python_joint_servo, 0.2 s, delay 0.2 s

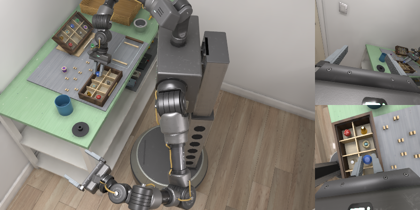R joints 91 44 -112 124 -43 -14 -87, 455 -156 86, 18 45 -88, 93 -36 0, 25. L joints -17 42 59 123 -64 17 -111, 418 472 285, 85 -52 -7, -52 -85 7, 110. Torso joints 753. Base. Camera 145 936 1401, -2 -56 -83, -100 -3 4
right.servo_j([1.586, 0.767, -1.948, 2.167, -0.744, -0.250, -1.521])
right.gripper.move(0.025)
left.servo_j([-0.295, 0.725, 1.034, 2.145, -1.110, 0.302, -1.940])
left.gripper.move(0.110)
torso.move(0.753)
base.move(0.000, 0.000, 0.000)

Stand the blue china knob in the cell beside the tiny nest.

right.servo_j([1.542, 0.765, -1.953, 2.139, -0.720, -0.268, -1.562])
right.gripper.move(0.022)
left.servo_j([-0.294, 0.725, 1.033, 2.144, -1.110, 0.301, -1.940])
